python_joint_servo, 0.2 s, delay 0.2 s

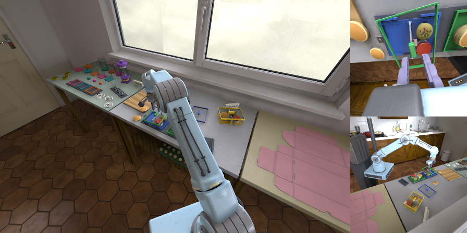R joints -10 51 -8 62 -15 79 22, 710 69 917, 0 0 -100, -67 -74 0, 27. Torso joints 468. Base. Head -18 42. Camera 20 159 1462, 71 -23 -67, -31 -95 0
arm.servo_j([-0.168, 0.898, -0.135, 1.087, -0.269, 1.373, 0.382])
arm.gripper.move(0.027)
torso.move(0.468)
base.move(0.000, 0.000, 0.000)
head.move(-0.314, 0.732)

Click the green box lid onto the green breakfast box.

arm.servo_j([-0.166, 0.918, -0.130, 1.125, -0.243, 1.302, 0.402])
